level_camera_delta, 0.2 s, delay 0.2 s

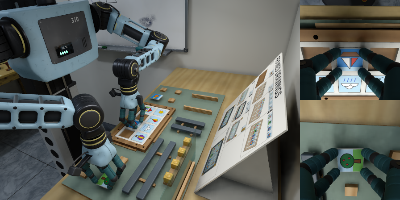R -163 455 370, 0 100 0, -90 0 43, 34, tips 19 -25 131, 19 25 131, -19 25 131, -19 -25 131. L -101 457 624, 0 100 1, 48 -1 88, 26, tips 19 21 131, 19 -21 131, -19 -21 131, -19 21 131. Base. Camera 492, -4 50 86, 100 9 0

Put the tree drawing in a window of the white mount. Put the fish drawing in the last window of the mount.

R500501500500500500477t500508500i500492500m500493500r500507500 L501497500500500500506t500504500i500497500m500496500r500504500 B500500500
